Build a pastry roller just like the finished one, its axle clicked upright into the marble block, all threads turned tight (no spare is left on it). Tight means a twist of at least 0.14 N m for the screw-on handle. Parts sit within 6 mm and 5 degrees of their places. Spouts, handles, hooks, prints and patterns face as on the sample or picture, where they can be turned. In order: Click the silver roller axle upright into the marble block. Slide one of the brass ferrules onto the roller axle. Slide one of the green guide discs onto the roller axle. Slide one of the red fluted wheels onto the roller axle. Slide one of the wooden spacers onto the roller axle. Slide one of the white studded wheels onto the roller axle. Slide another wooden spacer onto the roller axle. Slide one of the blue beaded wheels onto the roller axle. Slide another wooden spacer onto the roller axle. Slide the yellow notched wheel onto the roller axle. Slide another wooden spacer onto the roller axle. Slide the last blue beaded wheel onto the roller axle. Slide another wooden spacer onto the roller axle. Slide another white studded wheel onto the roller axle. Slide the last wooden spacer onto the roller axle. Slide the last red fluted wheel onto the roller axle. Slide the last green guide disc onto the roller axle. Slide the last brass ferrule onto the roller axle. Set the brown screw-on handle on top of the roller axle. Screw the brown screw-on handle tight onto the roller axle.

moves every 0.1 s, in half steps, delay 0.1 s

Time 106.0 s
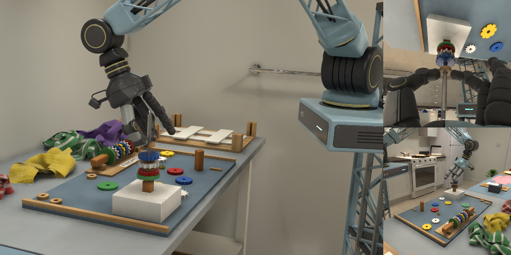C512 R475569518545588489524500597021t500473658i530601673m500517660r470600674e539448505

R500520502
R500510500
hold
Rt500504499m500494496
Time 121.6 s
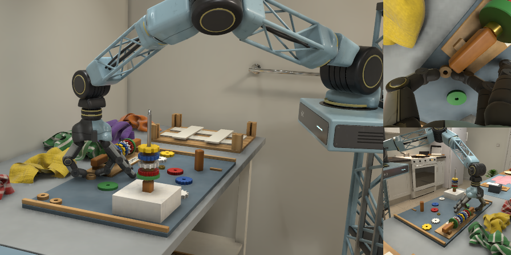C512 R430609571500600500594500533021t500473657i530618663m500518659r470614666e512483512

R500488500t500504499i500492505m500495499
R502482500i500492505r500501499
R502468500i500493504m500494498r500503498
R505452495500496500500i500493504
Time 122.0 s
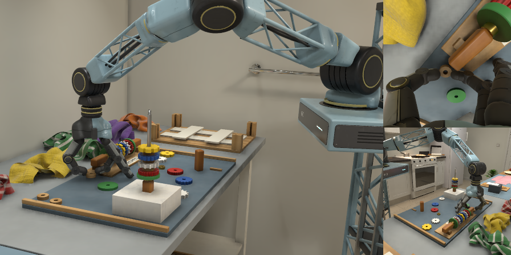C512 R430607571500600500594500533021t500474658i530608670m500518661r470607671e512482512

R517436479500488500500e530454484
R531424463500480500500e546440471
R543420450500474500500e558432468
R549422445500470498500e564430469
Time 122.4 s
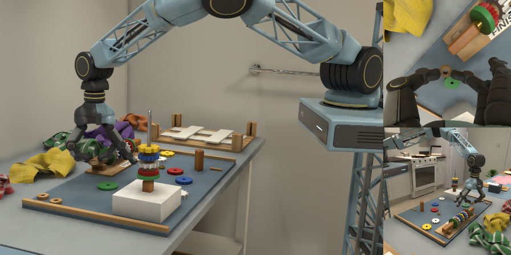C512 R433594566500600500591500541021t500473658i530601673m500518661r470609670e519472509

R551424442500468498500e567430472
R550424440500468498500e569432474
R549424443500468498500
R549424443500468498500
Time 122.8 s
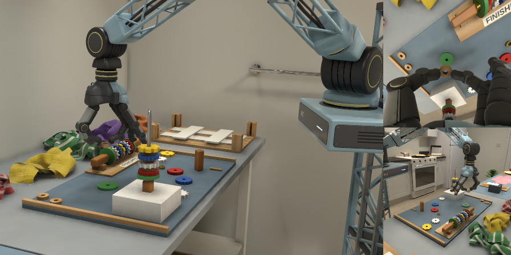C512 R444578554499600500580501560021t500473658i530601673m500518661r470609669e534456503

R549424443500468498500
R550422440500468498500
R548424441500468498500e580444493
R549424443500470498500
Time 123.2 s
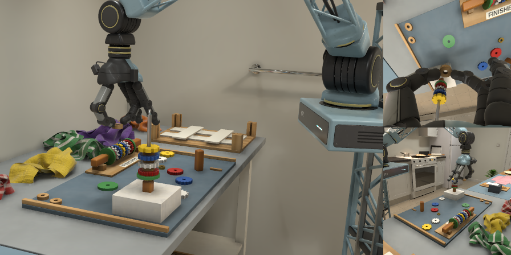C512 R455561542499600500563501578021t500473658i530601673m500518661r470609669e551441501

R551424442502470498500
R551426442500468498500
R550436440500468500500
R548452441500470498500
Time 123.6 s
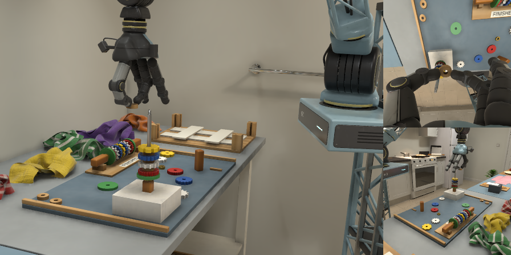C512 R466545529500600500543500590021t500473658i530601673m500518661r470609669e568430502

R545482447500476498500e548480499
R535508459500482498500e531494492
R519524475e511502492
R509524491500496498500
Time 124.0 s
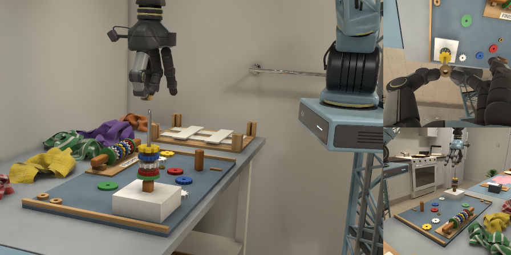C512 R475540518500600500526500597021t500473658i530601673m500518661r470609669e580424503

R502514500
R500504500500500500500
hold
R500500500
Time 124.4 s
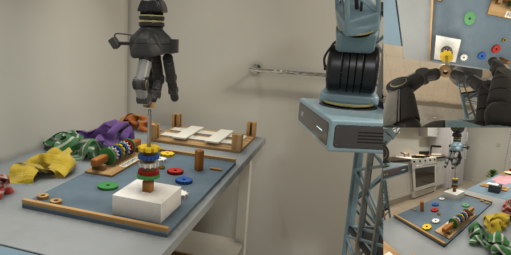C512 R476543517500600500524500597021t500473658i530601673m500518661r470609669e579425502

hold
R500502502
R503504506
R503506506
R500504502
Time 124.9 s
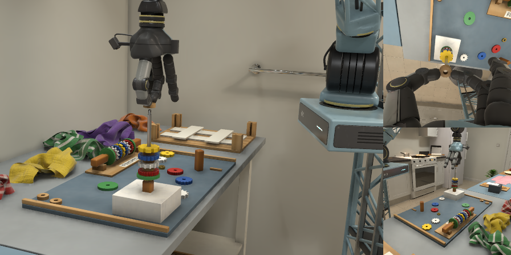C512 R476544517500600500524500597021t500473658i530601673m500518661r470609669e579425502

R500508500
R500514500
R500520502
R500526502
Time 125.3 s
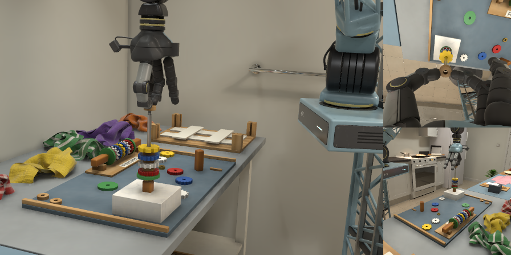C512 R476546518500600500524500597021t500473658i530601673m500518661r470609669e579425502

R500536500
R500544500
R500554500
R500558500
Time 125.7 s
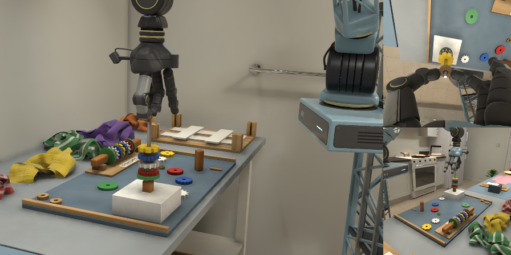C512 R476553518500600500524500597021t500473658i530601673m500518661r470609669e576428500

R500556500e477524483
R500546502e482520484
R500534502e486514490
R500520500e491508495
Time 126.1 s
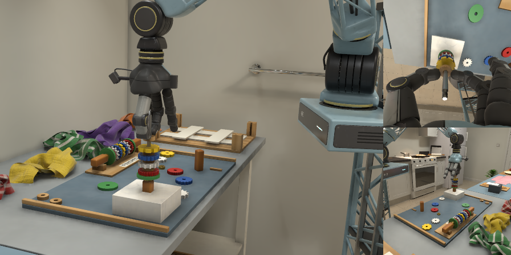C512 R476565518500600500524499597021t500473658i530601673m500518661r470609669e571433496

R500510500
hold
hold
hold
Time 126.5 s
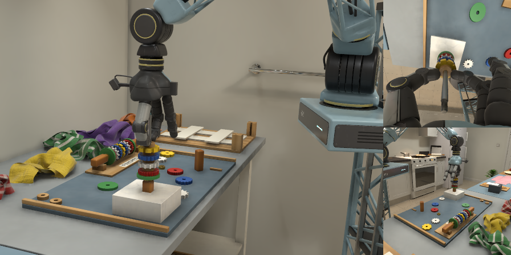C512 R476568518500600500524500597021t500473658i530601673m500518661r470609669e569434496

R500498500t500502499m500497498r500501499
Rt500499500m500499500r500501500
Rm500501500
R498498502r500501499
R483494506t500498500i500503498m500503500r500503498
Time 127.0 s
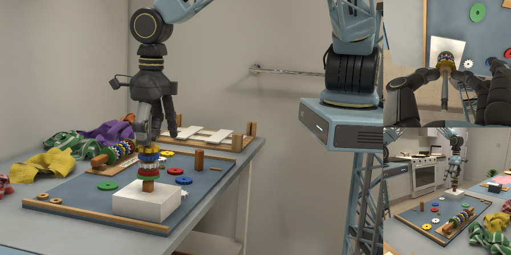C512 R476568518500600500524500597021t500473658i530601673m500518661r470609670e569434496

R461490511t500496500i500513492m500508500r500509494
R434484517t500493500i500516490m500510500r500511491
R418478522t500491501i500515490m500512500r500510492
R427484530500504500500t500489506i500512491m500512502r500508493e449526509
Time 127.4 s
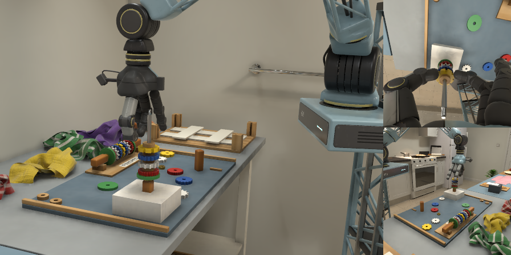C512 R466565520500600500524499597034t500469658i530614666m500526661r470617663e564436497

R451496537498508500500t500488511i500508493m500512507e459522508
R492514546498516502500t500490512m500510509r500503497
R530532556500524502500t500495507i500503498m500506507
R553544561500530502500t500499502
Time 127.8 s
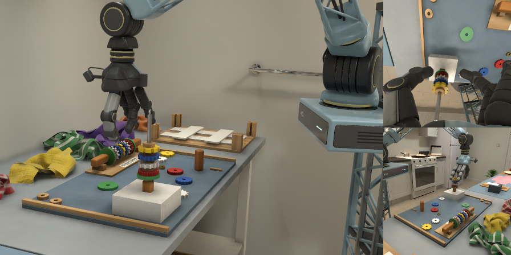C512 R459566529500600500533500595061t500455669i530623658m500540668r470624658e555440498

R561548562500530500500t500499500
R563550564500530500500t500501498
R563548564500530500500t500502497
R563548564502530500500t500502498e492504501
